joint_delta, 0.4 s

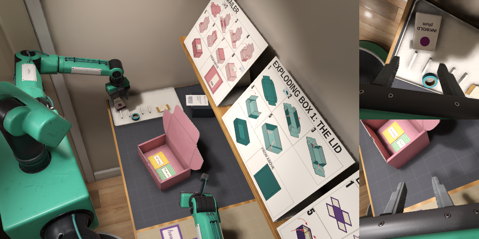R joints 69 50 -92 118 76 -41 3, 499 -81 162, 15 62 -77, 90 -40 -15, 45. L joints 12 79 -30 96 76 -74 106, 457 584 90, -1 0 -100, 100 7 -1, 68. Torso joints 732. Base. Camera 141 -590 1335, 32 56 -76, 89 -46 4

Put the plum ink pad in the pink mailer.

R500500500500500500499500 L486511502460519523455500 B500500500
